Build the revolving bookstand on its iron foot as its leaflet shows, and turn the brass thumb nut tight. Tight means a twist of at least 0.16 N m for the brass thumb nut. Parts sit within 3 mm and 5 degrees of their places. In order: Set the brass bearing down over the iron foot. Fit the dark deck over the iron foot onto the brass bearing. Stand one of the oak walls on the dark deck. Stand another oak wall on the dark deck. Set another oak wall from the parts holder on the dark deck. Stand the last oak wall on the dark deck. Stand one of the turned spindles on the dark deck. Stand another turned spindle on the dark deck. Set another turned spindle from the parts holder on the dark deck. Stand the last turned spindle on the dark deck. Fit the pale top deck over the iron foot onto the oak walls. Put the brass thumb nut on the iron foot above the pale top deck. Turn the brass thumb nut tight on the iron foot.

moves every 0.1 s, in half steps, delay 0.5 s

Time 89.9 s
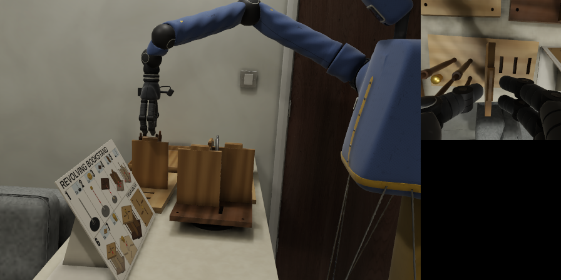C514 R441582612500600494488494401021t500478676i515521678m485521678e535466672

Rm500496500
Ri500494500m500495500
Rt500505500i500494500m500494500
Rt500501500i500494500m500499500
R503498499t500506497i500495498m500495498
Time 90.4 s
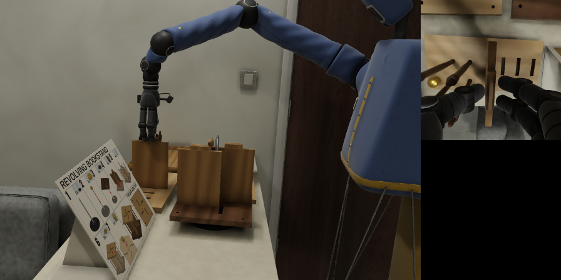C514 R441590612501600495487495401017t500480676i515520678m485519678e533469670

Rt500516492i500488494m500488494
Rt500526487i500482491m500481491
R502484496t500527486i500480490m500480490
R502464496t500526487m500481491
R502438496
R503414499e516460483
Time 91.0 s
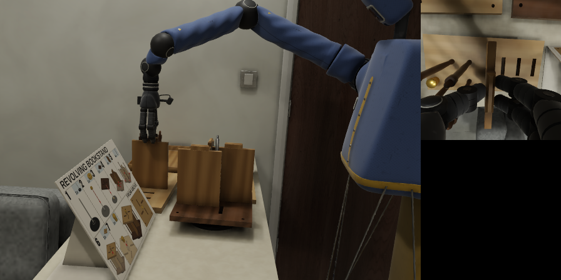C514 R441590612500600495487495401009t500483677i515513679m485514679e533469671

R506392496502498501500e522446475
R511378490502496501500e526442472
R524380472500486500500e530438468
R543390454501474498500e534436465
R562406438501464498500e535438463
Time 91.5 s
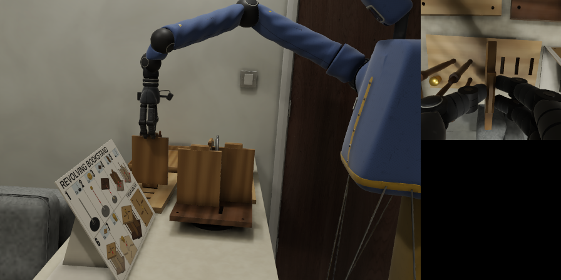C514 R441584611500600494487495401006t500485676i515513678m485513678e534466671

R574422426501458498500e536442464
R582434419501454498500e536448464
R582436417499454497500e535450461
R581436416499454497500e536450459
R581436416499452497500e538452456
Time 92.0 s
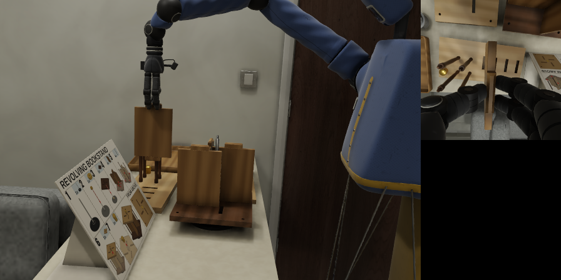C514 R446555606500600495498495400006t500485676i515513678m485513678e544448665

R581436416499452497500e541454455
R582436417499454497500e541454453
R582436417500454500500e545454450
R581436416500452500500e546458448
R581436416499452497500e547460445
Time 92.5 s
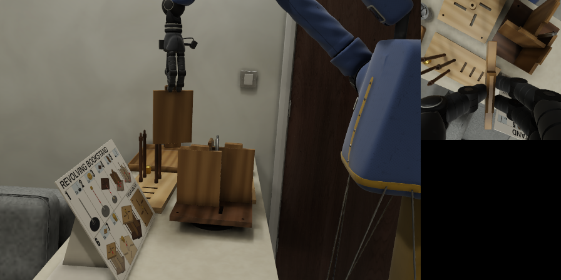C514 R466536585503600495538495408006t500485676i515513678m485513678e555432656

R581436416499454497500e550460444
R581436416499454497500e553464443
R581436416499452497500e556466440
R578456421499454497500e547474447
R574488426498456499500
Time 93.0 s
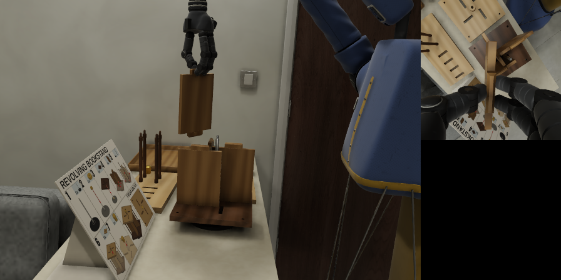C514 R488519563504600497575495433006t500485676i515513678m485513678e568418644

R552532449498466499500
R521570479498480499500
R499592502
R493596510
R494594513e446536517
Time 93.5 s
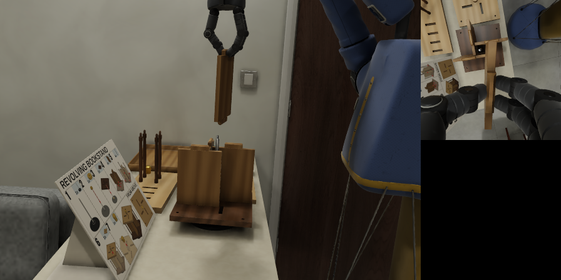C514 R509504541506600499596494472006t500485676i515513678m485513678e584408629

R495592511500500500500
R496590509
R493592510
R492592512
R493594510e453544502
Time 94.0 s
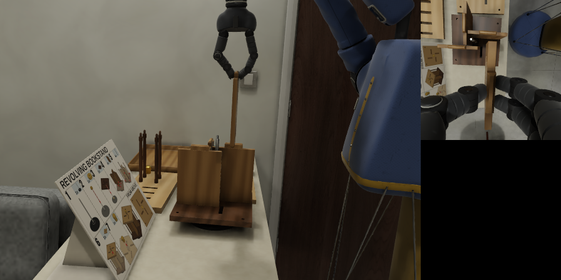C514 R514523535506600500599494489006t500485676i515513678m485513678e575413629

R493592510e454544499
R493590510e454546499
R494578508e459542499
R497562505e468534498
R500536504e480522500
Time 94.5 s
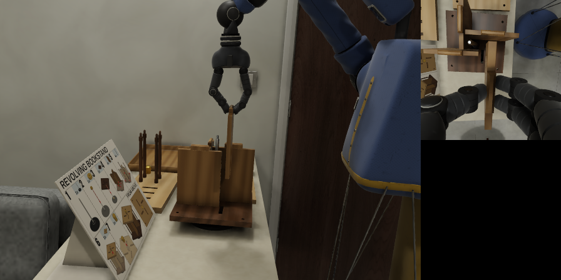C514 R512549539507600500599493489006t500485676i515513678m485513678e562424632

hold
hold
R502496496
hold
hold
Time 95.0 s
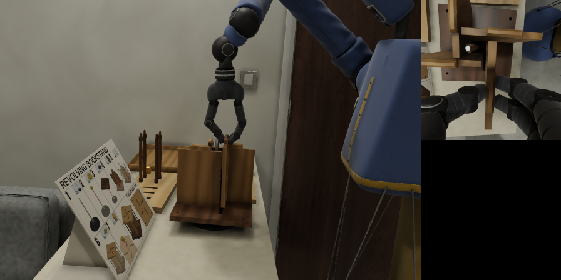C514 R510572541507600500599493489006t500485676i515513678m485513678e551435631

R501496498
R499498502
R497500503
R494502504
R495502502500502500500
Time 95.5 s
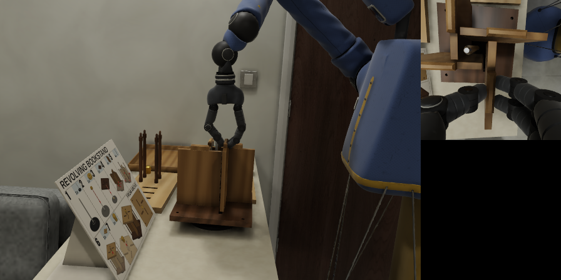C514 R510574542506600500599494489006t500485676i515513678m485513678e550436631

R497504501
R501506498
R503506499
R503506499
R503508499
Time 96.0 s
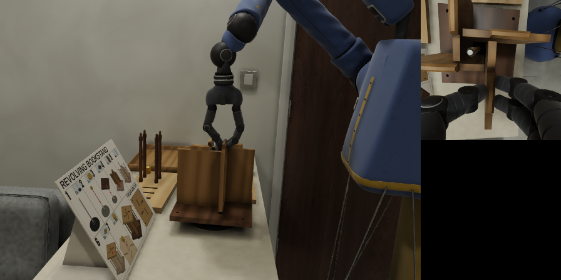C514 R508575542506600500599494489006t500485676i515513678m485513678e550436632

R503508497
R503508497
R503508499499500502500
R503508499
R504506500
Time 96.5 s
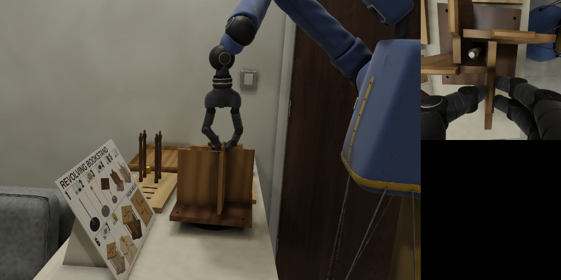C514 R508577543507600500599494488006t500485676i515513678m485513678e548438632

hold
R503500497
hold
hold
Rt500520490i500484492m500484493
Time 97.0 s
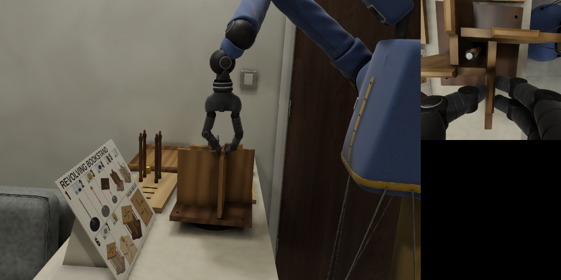C514 R508580543506600499599494488006t500485676i515513678m485513678e547439632

Rt500508497i500494498m500494498
Rt500499500i500501500m500501500
Rt500498500i500502500m500502500
Rt500497500i500503500m500503500
Rt500496500i500504500m500504500
Rt500494500i500507500m500506500
Rt500496500i500505500
Rm500503500
hold
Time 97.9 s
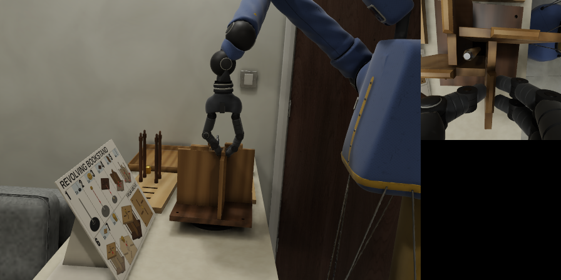C514 R508581543506600499599494488010t500483676i515515678m485515678e547440632

R503496499
R503480499
R501456498e519476502
R501422498e535460505
R500398500e543452511
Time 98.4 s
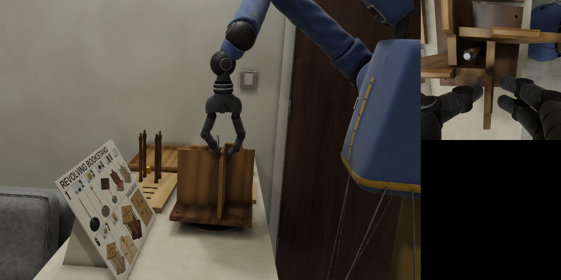C514 R508581543506600499599494488021t500477676i515521678m485521678e547440632

R484406521502506501500
R463432547502512501500
R448472564500516500500
R442502572500518500500
R442520572500520500500e483518541
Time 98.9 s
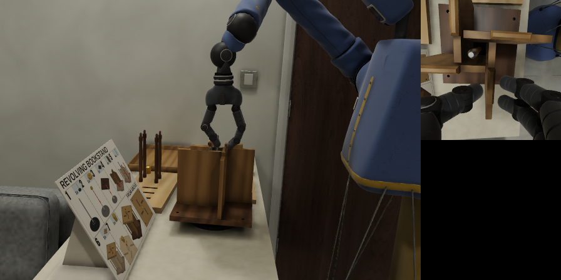C514 R508572543506600499599494488022t500477676i515521678m485521678e551434633

R445524572500520500500
R446522570502518501500
R445522572502518501500
R446524570501518503500
R443526571501520503500
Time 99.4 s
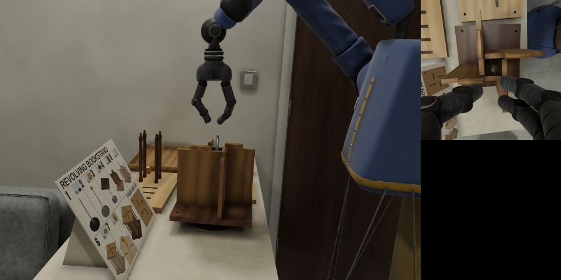C514 R498558556505600499597495477022t500477676i515521678m485521678e556429643

R443524571502520501500e483526527
R445524572502518501500e483528527
R444522569501518503500e473548545
R446524570501518503500e467554547
R443524571502518501500e469554543
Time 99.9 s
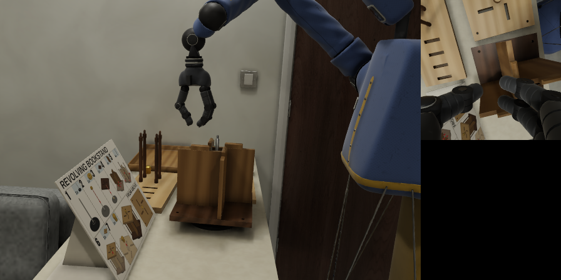C514 R483565576505600498592494460022t500477676i515521678m485521678e552435655

R444522569502518501500e470558541
R444524569502520501500e474556537
R443524571501520503500e472562536
R444524569501518503500e474558532
R447524568502518501500e477550520
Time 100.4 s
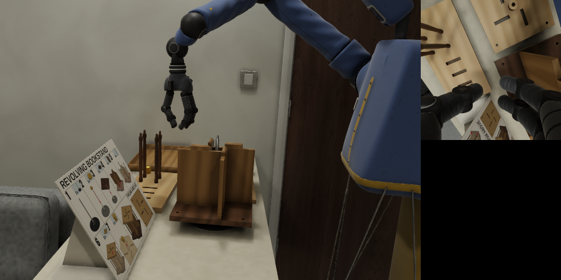C514 R467573597504600497583495445022t500477676i515521678m485521678e546445666

R454518556502516501500e480544515
R465512541501512503500e480546515
R484506521e486534511
R497500505
hold
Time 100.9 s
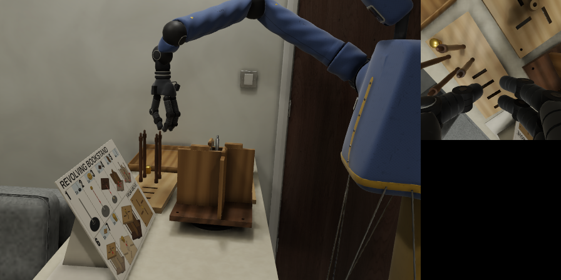C514 R452580617504600496572495431022t500477676i515521678m485521678e540460677

hold
hold
hold
R501512498501502498500t500501500i500499500m500499500
R501524498502502496500
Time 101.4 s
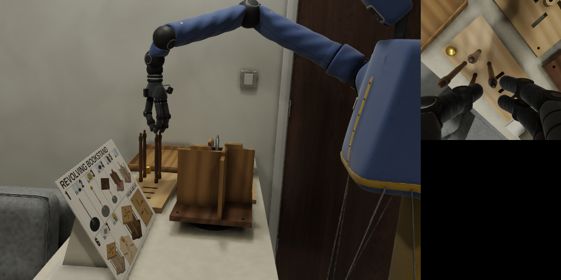C514 R444584627503600496566495425022t500477676i515521678m485521678e537467681

R502532496
R502534496
R503532497500500500500
R503526499t500503500i500495500m500496500
R503514497t500504500m500495500
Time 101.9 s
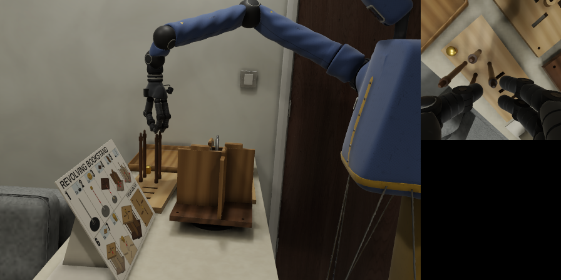C514 R444584627503600496565495424022t500477676i515521678m485521678e536468681

Rt500504500i500495500m500495500
Rt500504500i500494500m500495500
Rt500504500i500495500m500495500
Rt500504500i500494500m500495500
Rt500504500i500494500m500495500
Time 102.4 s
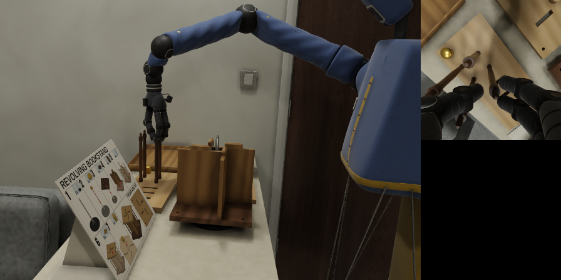C514 R444593627505600497565495424019t500479676i515520678m485520678e534473680

R501498498t500501500i500499500m500499500
Rt500503498i500497498m500497498
Rt500507497i500495497m500495497
R503494499t500509496i500493496m500493497
R503476499i500494497
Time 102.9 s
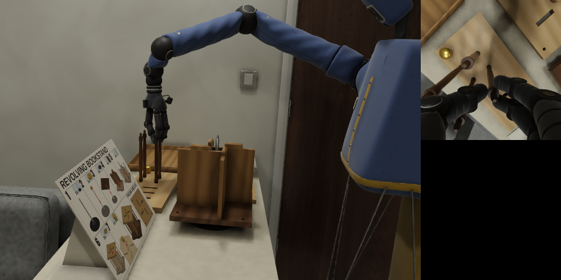C514 R444594627505600497565495424005t500484676i515512679m485513678e534474681

R503456493t500508497i500494498
R508442473
R514440447500502500500e501472465
R521454411m500493497e493480448
R528472383501504498500e485494436
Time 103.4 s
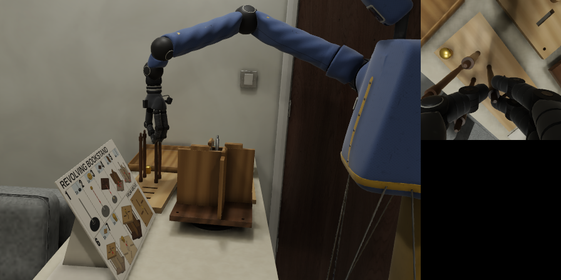C514 R444594627505600497565495424001t500486676i515509677m485511678e534474681

R529482370e482502430
R529482370500504500500e482504430
R531484371498504499500e484504429
R531484371498504499500
R532482369498504499500
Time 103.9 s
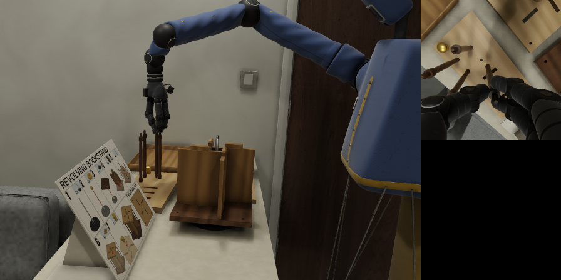C514 R446582616504600496564495424000t500487676i515508677m485511678e535467675

R532484369500504500500
R531486371500504500500e492506408
R532486369498504499500e494506407
R535484371498504499500
R542484376
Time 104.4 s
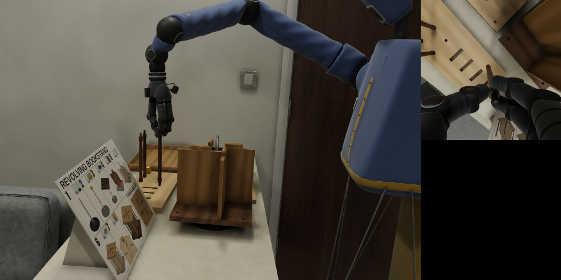C514 R453577582505600496561494421000t500487676i515508677m485511678e531466656

R562488385499504502500
R580490398497506501500
R600492416e505500476
R614496434498504499500e504496491
R624496447e511478494
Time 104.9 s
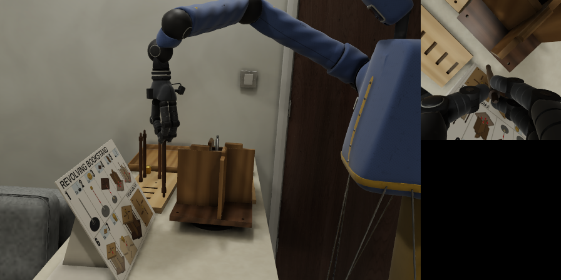C514 R461574546505600496558493419000t500487676i515508677m485511678e530466631

R625498459499504497500e514470498
R628498484499504497500e506482520
R626500514499504497500e498496547
R608504552499504497500e492502575
R584508576499504497500e489506590
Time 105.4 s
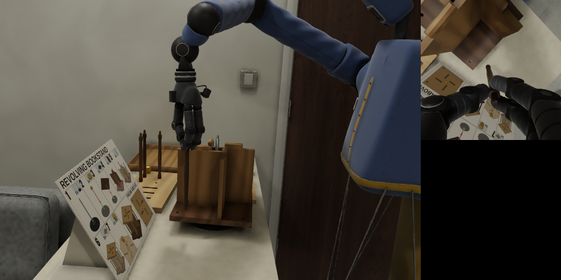C514 R484572520504600495555494417000t500487676i515508677m485511678e531466620

R551522561e487516567
R523536531e486526531
R507526508
R503508499
hold
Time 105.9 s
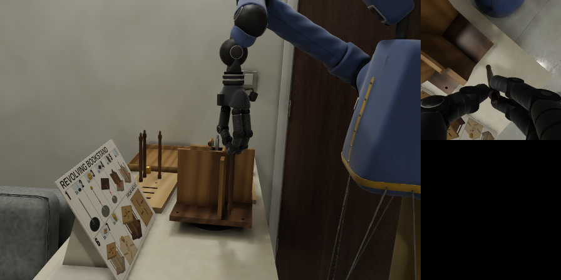C514 R516572519504600495552493415000t500487676i515508677m485511678e533460628

hold
hold
hold
hold
hold
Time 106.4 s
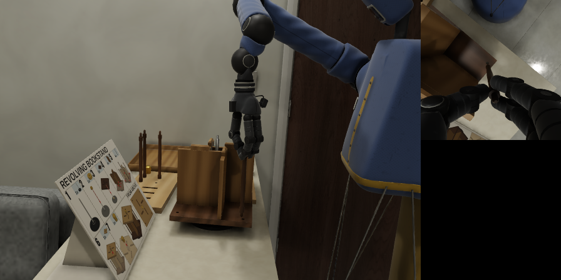C514 R523578527505600494551492414000t500487676i515508677m485511678e531463637

R502498501
hold
hold
hold
R505500498
R508500502
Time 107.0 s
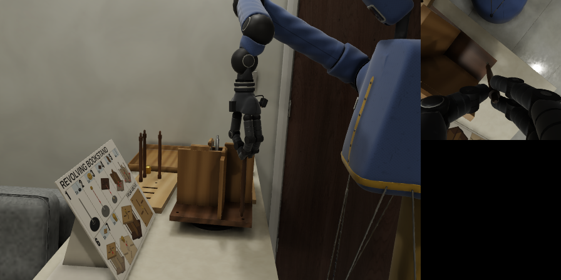C514 R523578527505600494551492414000t500487676i515508677m485511678e531463637

R510502502
R506506501
R504508500
R503510499
R503510499
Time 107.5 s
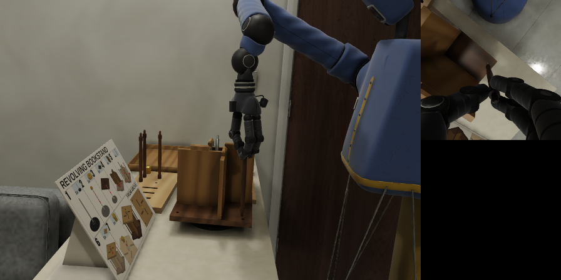C514 R523578528505600494551492414000t500487676i515508677m485511678e531464637

R503510499
R503510499
R503510497499500502500
R505508498
R505508498499500502500
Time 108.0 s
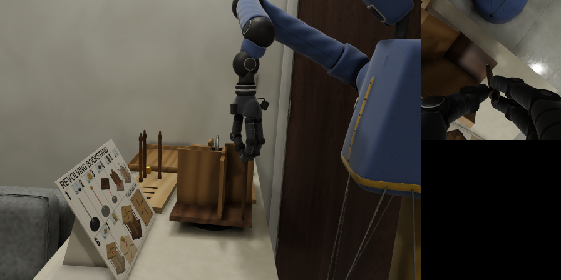C514 R524580528505600494551492414000t500487676i515508677m485511678e530465638

R505508498
R505506498501500503500
hold
hold
hold
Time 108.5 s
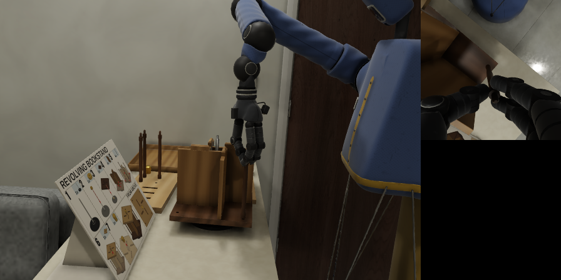C514 R524583528505600494551492414000t500487676i515508677m485511678e529467638

Rt500507497i500496498m500494498
Rt500501499i500502499m500499499
Rt500494500i500510500m500507500
Rt500490501i500513501m500510500
Rt500490501i500513501m500510500
Rt500494501i500508501
Rt500498500i500503500m500502500
